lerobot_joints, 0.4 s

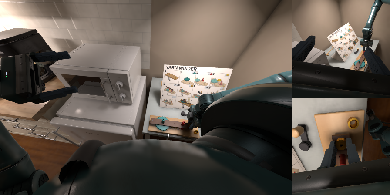R joints 9 99 -61 131 -123 48 167, 208 -389 881, 0 0 -100, -88 47 0, 22. L joints 35 10 -1 113 97 -89 126, 413 51 1260, -2 -100 -7, -92 4 -38, 110. Torso joints 494. Base. Head -28 49. Camera 99 -36 1419, 59 -31 -75, -46 -89 0
{"right_j1.pos": 9.5, "right_j2.pos": 98.6, "right_j3.pos": -60.6, "right_j4.pos": 131.2, "right_j5.pos": -122.5, "right_j6.pos": 47.8, "right_j7.pos": 166.6, "right_grip.pos": 20, "left_j1.pos": 35.1, "left_j2.pos": 9.8, "left_j3.pos": -1.2, "left_j4.pos": 113.4, "left_j5.pos": 97.4, "left_j6.pos": -89.0, "left_j7.pos": 125.9, "left_grip.pos": 100, "t1.pos": 494.1, "forward.pos": 0.0, "left.pos": 0.0, "turn_left.pos": 0.0, "pan.pos": -27.5, "tilt.pos": 48.6}

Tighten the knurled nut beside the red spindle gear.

{"right_j1.pos": 7.5, "right_j2.pos": 98.5, "right_j3.pos": -58.8, "right_j4.pos": 131.0, "right_j5.pos": -123.2, "right_j6.pos": 47.7, "right_j7.pos": 139.9, "right_grip.pos": 31, "left_j1.pos": 35.1, "left_j2.pos": 9.8, "left_j3.pos": -1.2, "left_j4.pos": 113.4, "left_j5.pos": 97.4, "left_j6.pos": -89.0, "left_j7.pos": 125.9, "left_grip.pos": 100, "t1.pos": 494.2, "forward.pos": -0.1, "left.pos": -0.1, "turn_left.pos": 0.0, "pan.pos": -27.5, "tilt.pos": 48.6}
